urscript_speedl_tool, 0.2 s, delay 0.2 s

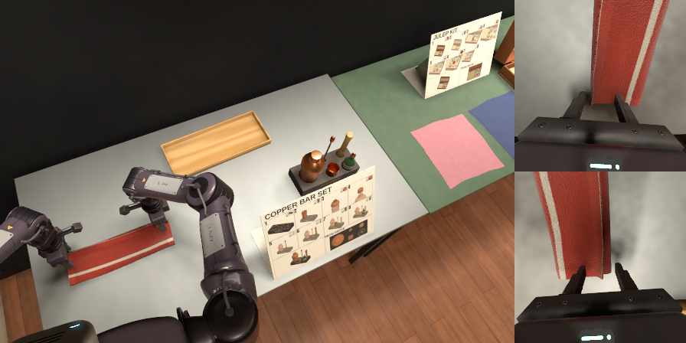R -270 1222 447, 4 100 -7, -42 8 90, 54. L -558 1223 314, 4 100 -7, 42 -8 -90, 54. Base. Camera 1260, 5 88 47, 100 -6 0

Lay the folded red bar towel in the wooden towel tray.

speedl(in_tool([0.005, 0.005, 0.052, 0.04, 0.01, 0.00]), a=5) # right
rq_move(130) # right
speedl(in_tool([-0.004, -0.005, 0.051, -0.04, 0.00, 0.00]), a=5) # left
rq_move(131) # left
set_base([0.000, 0.000, 0.00])
